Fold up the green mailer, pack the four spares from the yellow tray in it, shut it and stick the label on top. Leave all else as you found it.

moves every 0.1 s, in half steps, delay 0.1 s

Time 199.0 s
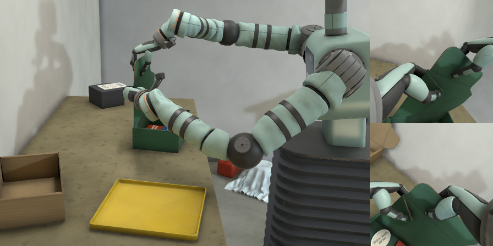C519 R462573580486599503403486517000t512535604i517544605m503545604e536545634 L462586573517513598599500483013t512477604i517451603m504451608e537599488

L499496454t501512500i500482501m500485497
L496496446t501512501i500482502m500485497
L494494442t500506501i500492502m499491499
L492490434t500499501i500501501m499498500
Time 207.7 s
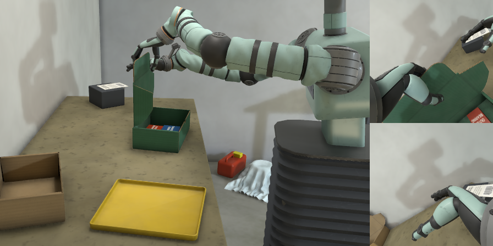C519 R455585642460516410409500540081t512490603i518587605m503589605e567591671 L465572601487599503598514483037t513485605i518436605m503436605e520543526

R499502458498500500500
R499498472
R502498486
R502496494
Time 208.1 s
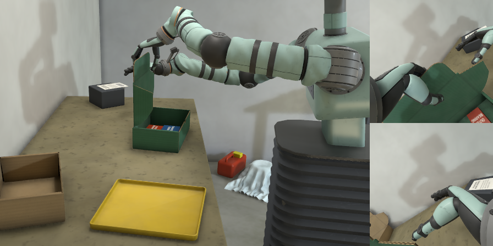C519 R454586635460514409409501540081t512490603i518587605m503589605e566593668 L465572601487599503598514483037t513485605i518436605m503436605e520543526

hold
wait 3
R502496496 L504498494
R502496494
R502494494
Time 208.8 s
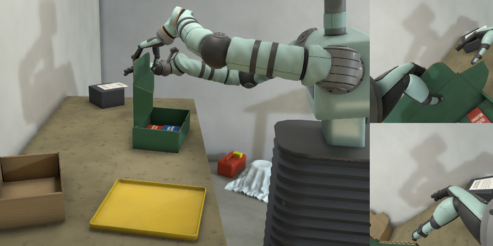C519 R454587635460514409408501540081t512490603i518587605m503589605e566593668 L465573601487599503598514483037t513485605i518436605m503436605e520544526

L502496496
hold
hold
L504498496500496500500t500495500i500505500m500505500
L506498494500494498500
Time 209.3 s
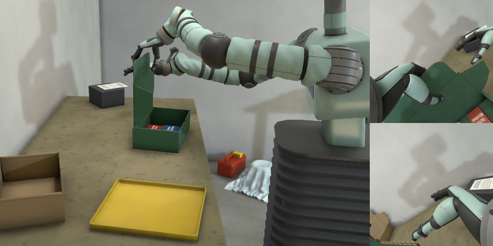C519 R454586634460514409408501540081t512490603i518587605m503589605e566593668 L465572601487599503598514483037t513485605i518436605m503436605e520544526

L506496494t500495500m500505500
Lt500495500i500505500m500505500
Lt500495500m500505500
Lt500495500i500505500m500505500
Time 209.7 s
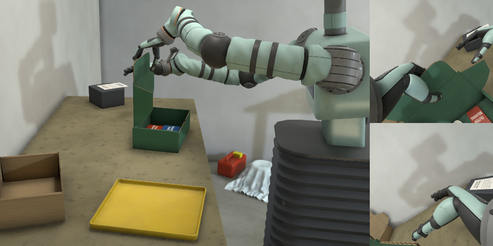C519 R454586634460514409408501540081t512490603i518587605m503589605e566593668 L465573600487599502598513486025t513480605i517442605m503443605e520543526

Lt500495500i500505500m500505500
Lt500495500i500505500m500505500
Lt500495500i500505500m500505500
Lt499495500i500505500m500505500
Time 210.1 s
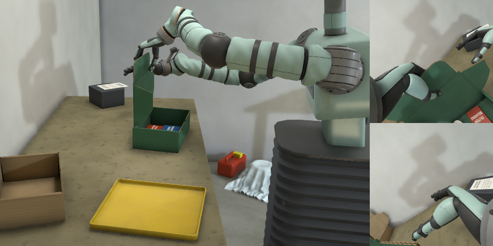C519 R454586634460514409408501540081t512490603i518587605m503589605e566593668 L465573600487599502598513486013t513474605i517448605m503449605e520543526

Lt499495500i500505500m500505500
Lt500494500i500505500m500505500
Lt500494500i500505500m500505500
Lt501495498i500504499m500502499
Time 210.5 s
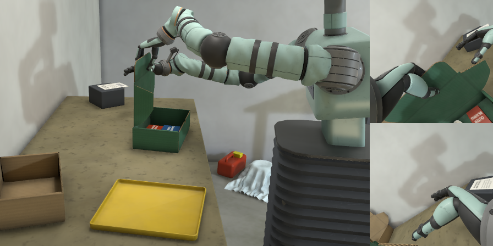C519 R454586634460514409408501540081t512490603i518587605m503589605e566593668 L465573600487599502598513486002t513468605i517454606m503454606e520543526

L506500496500500502500t502484493i499509495m501505496
L508502496t503474486i499515491m501509494
L506504496t504472485i499517491m501510495
L504506496m500510495
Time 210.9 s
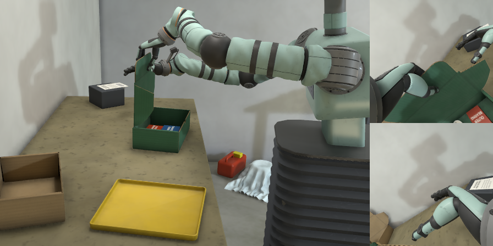C519 R454586634460514409408501540081t512490603i518587605m503589605e566593668 L466573600487599502598514486000t513466604i517456605m504455605e520544525

L502508496t503475486
Lt503475487m500511494
L500508498500500500500i499518491
hold
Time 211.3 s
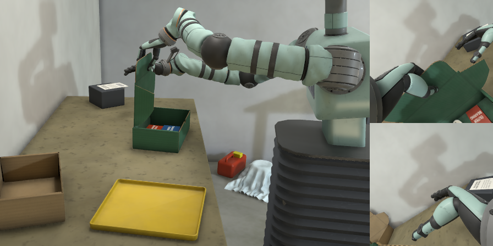C519 R455586634460514409408501540081t512490603i518587605m503589605e566593667 L466573600486599502598514486000t512465604i517456605m502455605e520544525

L500508496
hold
R504498498t500507502i500498501m500498500
R512498494500498500500t500509501i500495500m500495499
R520496489500494500500m500496500
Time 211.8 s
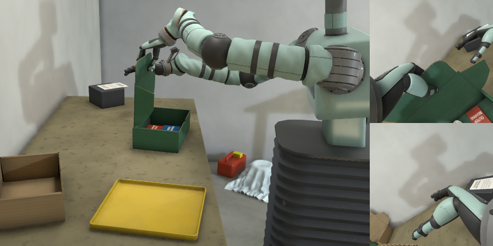C519 R455586634460514409408501540081t512493604i518586605m503588605e566593667 L466573600486599502598514486000t512465604i518456605m502455605e520544525

R528496489500492500500i500496500m500495500
R534496489500492500500t500504500i500495500m500494500
R536498485500490500500t500505500i500495500
R535498479500488500500t500505500i500495500m500495500
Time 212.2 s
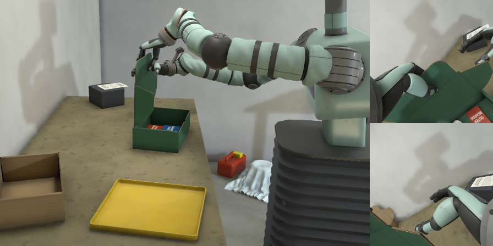C519 R461586632465514407406501535066t513501605i517579605m503581605e570595670 L466573600486599502598514486000t512465604i518456605m502455605e520544525

R535496473500488500500t500504500i500495500m500495500
R533498469502488500500t500504500i500495500m500495500
R529498465502488500500t500503500i500495500m500495500
R523498459500490500500t500503500i500495500m500495500
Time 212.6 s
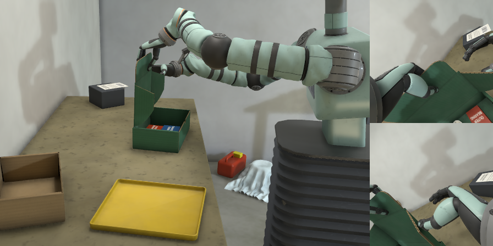C519 R469586627474515405404500527051t513511605i517573605m503575605e574596672 L466573600486599502598514486000t512465604i518456605m502456605e520544525

R517496455500490500500t500503500i500495500m500495500
R513496456500488500500t500502500i500495500m500495500
R507496456500488500500t500502500i500495500m500495500
R501496458500490500500t500502500i500495500m500495500
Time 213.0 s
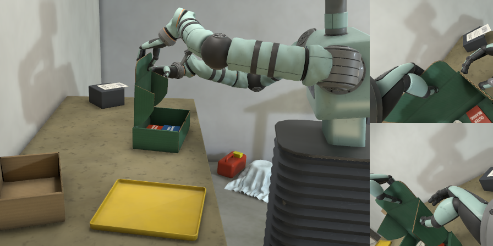C519 R473586617483514403402501517038t513517604i517566605m503568605e573597670 L466573600486599502598514486000t512465604i518456605m502456605e520544525

R497498462500494500500t500502500i500495500m500495500
R493498466t500503500i500498500m500495500
R491498470i501500500m500495500
R489498472t501502500i500496500m500499500
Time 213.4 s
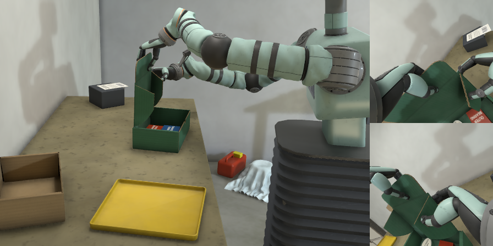C519 R472586611486514402401500514031t512520604i517563605m503564605e571598668 L466573600486599502598514486000t512465604i518456605m502456605e520544525

R487498476500500500500t501504499i500495499
R487498480t501505499i500494499m500499499
R488496484t501505499m500498499
R490498486m500498500
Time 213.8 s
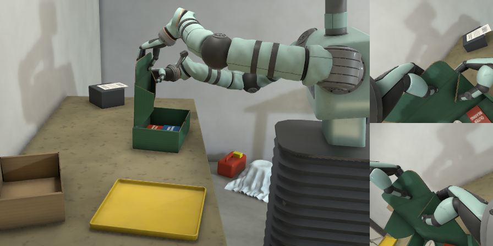C519 R469586607486514402401500514025t513523603i518558605m503562605e568597665 L466573600486599502598514486000t512465604i518456605m502455605e520544525

R494498490i500498500m500498500
Rt500503500i500498500
Rt500505500i500497500m500498500
Rt501506499i500497499m500497500 L500498498500500500500
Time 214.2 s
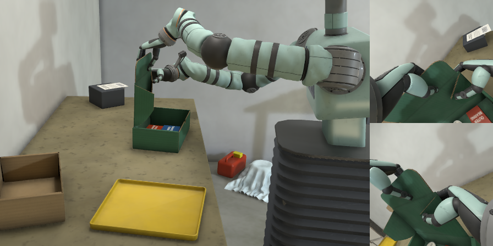C519 R468586606486514402401501514020t513525603i518556605m503560605e567597664 L466573600486599502598514486000t512465604i518456605m502455605e520544525

Rt501507498i500496499m500497499 Lm503511494
Rt501508498i500495499m500496499
Rt501508498
Rt500507498i500495499m500497500 Lm497509496
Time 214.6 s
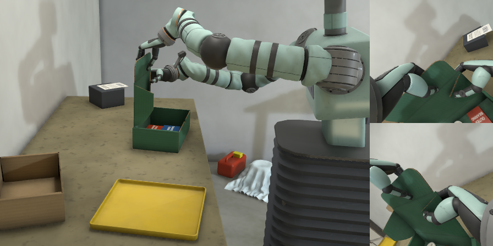C519 R468586605486514402401501514010t514531602i518552604m504556604e567597664 L466573600486599502598514486000t513465604i518456605m507456605e520544525

Rt500508498i499494499m500497500
Rt500508498i499493498m500497500 L504500498
Rt501508497i499491497m500497499 Lm501511494
Rt501510496i500490496m500496499
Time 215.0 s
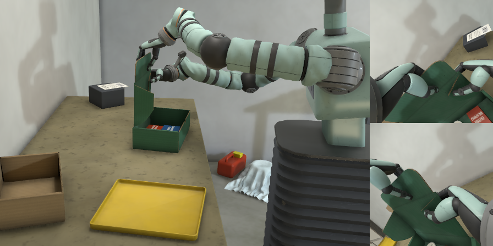C519 R468586606486514402401501514006t513533602i517551604m504553604e567597664 L466573600486599502598514486000t513465604i518456605m502455605e520544525

R500498496t501511495i500489496 L504508496t503475487i498517491
R498498496500498502500t501512495i500489496 L506512496
R498498494t502514494i499489496m500497499 L504512496500500498500t502476488m501510494
R496498494t502516493i499489496
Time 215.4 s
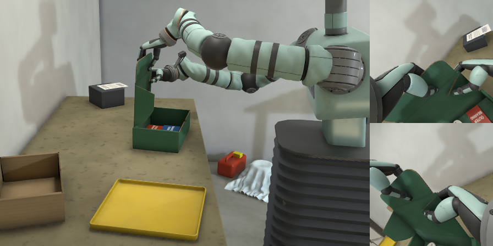C519 R468586605487514402401500514005t513532603i517549604m503551603e566597663 L467573600486599502598515486000t513465604i518456605m505455605e520544525

R494500492t502518493i500488496m500497500
Rt503519492i500488495m500497499 Lt502477488i499516491m497508496
R496498490t503520491i500488495
R496498488t503521490i499487495m500497499
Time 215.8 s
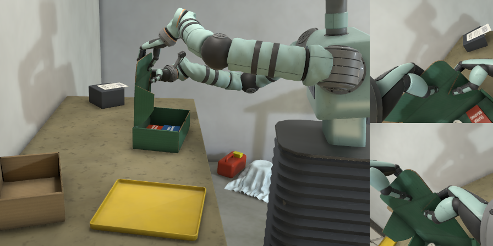C519 R468586605486514402401500514004t513532603i517548604m503550603e566597663 L467573600486599502598514486000t513465604i517455605m505455605e520544525

Lt503478489i500517492m501511494
hold
hold
hold
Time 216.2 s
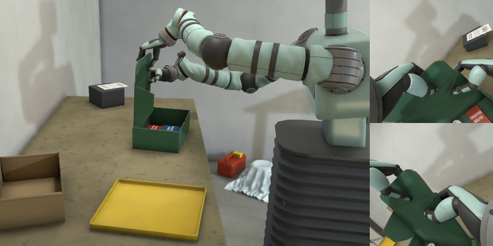C519 R467586605486514402401500514004t513532603i517548604m503550604e566597663 L466573600486599502598514486000t512464603i517455605m506454605e520544524

Lm498510496
hold
hold
Lm499511494
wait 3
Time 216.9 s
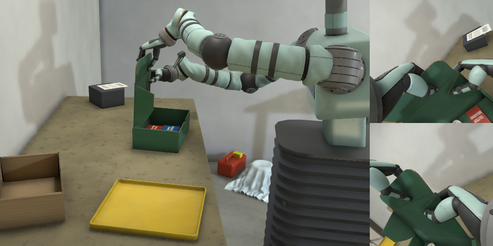C519 R467586605486514402401500514004t513532603i517548604m503550604e566597663 L466573600486599502598514486000t512464603i517455605m504454605e520544524

L500498496500500500500
hold
hold
hold
hold
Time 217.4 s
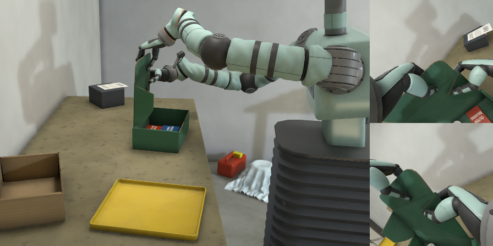C519 R467586605486514402401500514004t513533603i517549604m503550604e565597663 L466573599486599502598515486000t512464603i517455605m504455605e520544524

L502496498
Lm500511494
Rt502520491i500486493
hold
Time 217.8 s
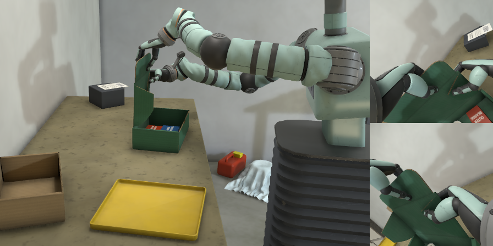C519 R467586605486514402401500514004t513533603i517549605m503550604e565597663 L466573599486599502598514486000t512465604i517455605m503455605e520544524

hold
R502498494 L502496496
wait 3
Rt502522490i498485493m501496498 L504498498t504481491i500514493
Rt504527485i498481490m501493497 L506502500t501492497i500506497m501504498
